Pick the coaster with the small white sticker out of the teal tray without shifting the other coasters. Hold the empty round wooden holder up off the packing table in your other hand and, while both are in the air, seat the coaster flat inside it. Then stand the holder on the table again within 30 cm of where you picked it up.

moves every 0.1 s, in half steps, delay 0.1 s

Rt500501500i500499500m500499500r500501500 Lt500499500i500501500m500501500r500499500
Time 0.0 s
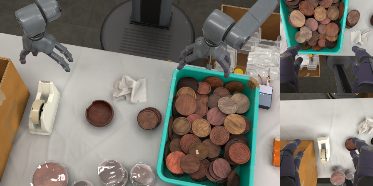C565 R416828436500600500598500481151t522413676i522587676m478587676r478413676e383777538 L566821426500600500402500519151t522588676i522412676m478412676r478588676e639771501

R508502500500508500500t500505500i500495500m500495500r500505500 L500504490498500500500t500491500i500509500m500509500r500491500
R520508495500520500500 L501512472494498500500t500488500i500512500m500512500r500488500
R532514492500534500500t500504500i500496500m500496500r500504500 L500520454488496501500t500489500i500511500m500511500r500489500
R538518490500548500500t500503500i500496500m500496500r500504500 L501526440482494503500t500492500i500504500m500504500r500496500
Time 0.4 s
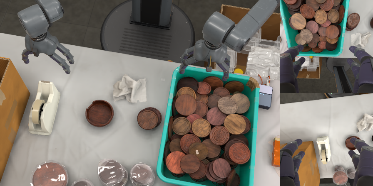C565 R420830435500600500594500467145t522418676i522582676m478582676r478418676e385777537 L565823420500600496402501517133t522576676i522424676m478424676r478576676e638771500

R540518490500558500500t500503500 L501530432478494503500t500496500i500504500m500504500r500496500
R540518492500562500500t500503500e511498483 L499530432474494503500t500498502i500514502m500514502r500486502
R540516492500562500500t500506501i500489502m500489502r500511502 L499528434472492503500t500503500i500503500m500503500r500497500
R536516492500562498500t500501500i500500499m500500499r500500499 L501528434472492503500t500498501i500506501m500506501r500494501
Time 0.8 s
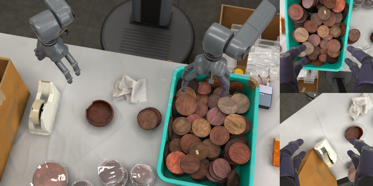C565 R429834433500600500570501428136t522422676i522577677m478577677r478423677e387777532 L565830405499598479401501512121t522573677i522433677m478433677r478567677e636774498

R534518490504562494500t500506502i500489502m500489502r500511502 L499528434470492503500t500484500i500521500m500521500r500479500e502504502
R527518489507560486500t500498500i500505499m500505499r500495499 L499530434470492503500t500499499i500496499m500496499r500504499
R525518489509558478500t500498499i500504499m500504499r500496499 L499528432472494503500
R522518491507558472500 L499530432474494503500
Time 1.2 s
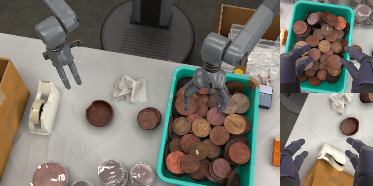C565 R436838431510599503530500405133t522423677i522575677m478575677r478425677e389780529 L565836389498591459400501506115t522569677i522435677m478435677r478566677e635776497

R520520491505556470500e487516517 L499528436476494503500
R518520491502554468500e481514527 L499524444480494503500
R518520491498552466500e478518533 L500518454484496501500
R518522491494552464500 L498516464488498501500
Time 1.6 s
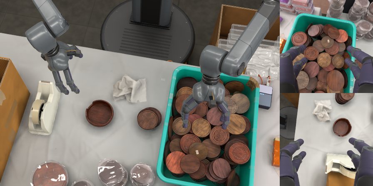C565 R441842428533594496488500401137t522422676i522578676m478578676r478422676e386784534 L565842376499585447400500502125t522572676i522428676m478428676r478572676e632777494

R516524491490552464500 L499510478
R516524491486552465500 L500502492496500500500
R516526491480550465500
R515530489476548465500
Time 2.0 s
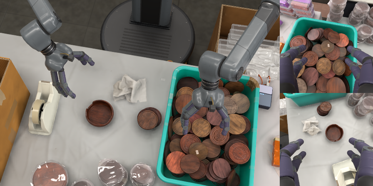C565 R445847425550581471450500413137t522422676i522578676m478578676r478422676e379790547 L565843373499583444400500502125t522572676i522428676m478428676r478572676e631778493

R515532489472548463500
R517534487468546465500
R519536485466538466500e488518549
R521538483462526468500
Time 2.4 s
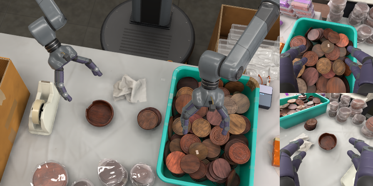C565 R449854420553558438424501435138t522422676i522578676m478578676r478422676e375794560 L565843373499583444400500502125t522572676i522428676m478428676r478572676e631778493

R519532487467514474500
R516522495477504483500
R510514496484500491500
R508512496488500493500e501498488
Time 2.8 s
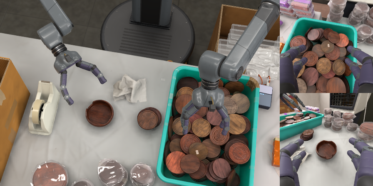C565 R452859418556538426420501440138t522422676i522578676m478578676r478422676e376799561 L565843373499583444400500502125t522572676i522428676m478428676r478572676e631778493

R506512492490500492500e503480478
R506512490490502494500e503470470
R506514492490500492500e506474466
R508518492488498491500e509500474
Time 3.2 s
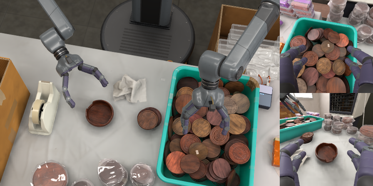C565 R454861415557529423420500440138t522422676i522578676m478578676r478422676e377794555 L565843373499583444400500502125t522572676i522428676m478428676r478572676e631778493

R512522493486498491500e511518477
R508516496492500492500
hold
hold
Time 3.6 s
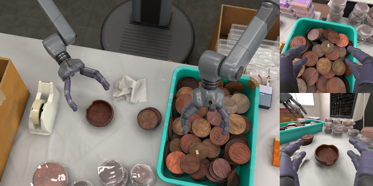C565 R455864414559521422420501440138t522422676i522578676m478578676r478422676e378796552 L565843373499583444400500502125t522572676i522428676m478428676r478572676e631778493

hold
hold
R506516492t500503500i500498500m500498500r500502500 L497510486510500500500t500496500i500501500m500501500r500499500
R513536483t500505501i500496501m500496501r500504501 L495518472520500501500t500494500i500505500m500505500r500495500
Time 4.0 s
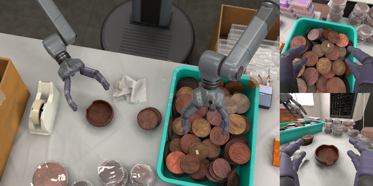C565 R456865414559521422420500440137t522422676i522578676m478578676r478422676e379797551 L565844372499584446400500502124t522572676i522428676m478428676r478572676e629778492

R517550475t500509501i500490502m500490502r500510502 L492524464528500501500t500494500
R519554473t500502501i500497501m500497501r500503501 L492526462530500499500t500497500i500505500m500505500r500495500
R523544471t500504500i500492501m500492501r500508501 L492522464530500499500t500501500i500501500m500501500r500499500
R523534471t500496499i500504499m500504499r500496499 L492522468528500501500t500496501i500511501m500511501r500489501
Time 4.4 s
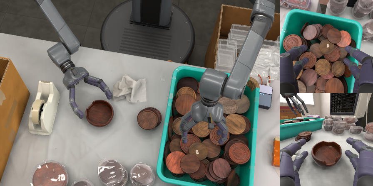C565 R460876408559521422421501439124t522428677i522572677m478572677r478428677e384803543 L563849365499594467400499502114t522566676i522433676m478433676r478567676e613781481

R521520475 L495518472522500501500t500501500i500501500m500501500r500499500
R515512481 L497518478516500499500t500494500i500510500m500510500r500490500
R508504490 L499508488t500501499i500496499m500496499r500504499
L500500496
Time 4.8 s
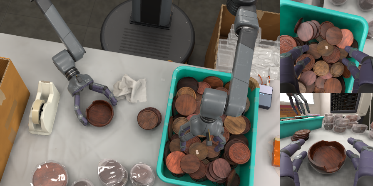C565 R463879403559521422420501439131t522425676i522575676m478575676r478425676e387806538 L562853361498598480400498502104t522563676i522440676m478440676r478560676e596783475

hold
R502496500 Lt500501500
Rt500507500i500497499m500497499r500503499 L502500498t500494500i500505500m500505500r500495500
R500502500t500515500i500489499m500489499r500511499 L502506496488498501500t500486500i500513500m500513500r500487500
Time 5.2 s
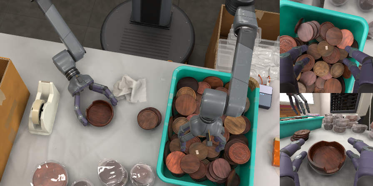C565 R464879403559521422420500440129t522426676i522575676m478575676r478425676e387806538 L562853361499598479400499502110t522565676i522436676m478436676r478565676e596783475

Rt500513500 L504510496476498503500
Ri500488500m500488500r500512500 L508510498468498506500i500506500m500506500r500494500
Ri500494500m500499500r500501500 L508508498466498508500t500497500i500504500m500504500r500496500
Rt500502500i500495500 L504510498466500508500t500505500i500506500m500506500r500494500
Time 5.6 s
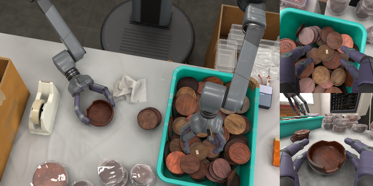C565 R464879404559521422420500440103t522439676i522562676m478566675r478434675e387806538 L563855359496591458400496500086t522552676i522447676m478447676r478554676e612784481

Rt500493501i500497501m500494501r500506501 L502510496466500506500t500505500i500503500m500503500r500497500
Rt500498501i500489501m500486501r500515501 L502510496466498506500t500499500m500502500r500498500
Rt500506501i500481500m500476501r500524501 L504510498466498508500t500490500i500508500m500508500r500492500
Rt500514500i500477498m500471499r500529499 L506510498470500505500t500497500i500499500m500499500r500501500
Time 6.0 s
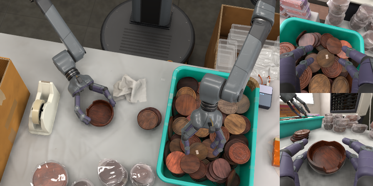C565 R463879404559521422420501440095t522437677i522552676m478565676r478435676e387806538 L564857357493577436400492501082t522552676i522451676m478451676r478549676e624785487

L504512496474500505500t500499500
Rt500505500i500492499m500472499r500527499 L500516496484500503500
Rt500494499i500521501m500493500r500506500 L500520498
Rm500492500r500507500 L498518498
